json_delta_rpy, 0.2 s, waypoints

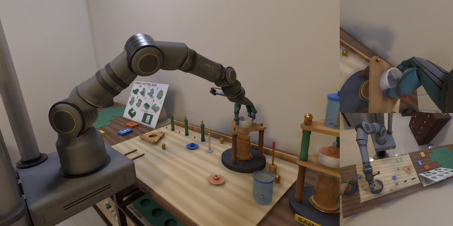R 623 -199 194, 0 -1 -100, 97 -23 0, 52, tips 13 6 105, 17 71 105, 4 71 105. Base. Camera -94 -618 492, 60 74 -30, 76 -65 -8

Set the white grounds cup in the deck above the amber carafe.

{"arm": {"position": {"x": -0.2, "y": 0.2, "z": 0.3}, "grip": 0.49, "thumb": {"thumb_x": 0.0, "thumb_y": 0.4, "thumb_z": 0.0}}, "base": {"forward": 0.0, "left": 0.1, "turn_left": 0.0}}
